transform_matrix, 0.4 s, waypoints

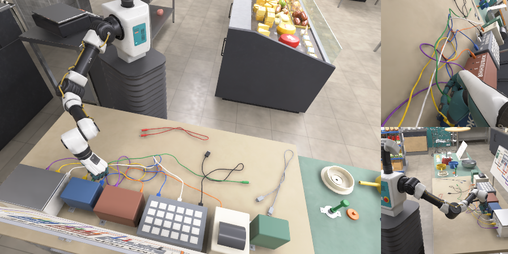R 439 -597 31, -10 -34 -94, 83 49 -26, 0, tips 18 37 106, 19 54 108, 7 44 67, -10 42 59, -21 40 54. Base. Camera 1011 -686 910, -40 52 -75, 75 66 7
matrix: -0.544 0.833 -0.100 0.439 0.806 0.486 -0.336 -0.597 -0.232 -0.264 -0.936 0.031; gripper: 0.000; thumb: 0.018 0.037 0.106; index: 0.019 0.054 0.108; middle: 0.007 0.044 0.067; ring: -0.010 0.042 0.059; little: -0.021 0.040 0.054
base: 0.000 0.000 0.000

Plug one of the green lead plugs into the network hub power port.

matrix: -0.541 0.836 -0.088 0.448 0.804 0.483 -0.346 -0.603 -0.247 -0.258 -0.934 0.035; thumb: 0.018 0.039 0.105; index: 0.019 0.051 0.107
